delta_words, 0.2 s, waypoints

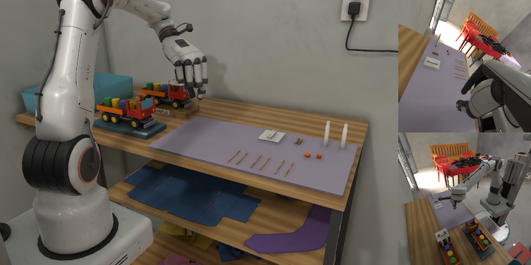R -21 305 1021, 9 99 -5, 60 -10 -80, 7, tips 21 46 176, 22 87 178, 9 62 105, -14 57 94, -31 56 85. Base. Camera 465, -1 40 92, 100 3 0

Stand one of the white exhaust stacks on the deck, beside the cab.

R right 53 down 2 near 16 ccw 3 open 1t500500500i500500500m500500500r500500500l500500500 B500500500
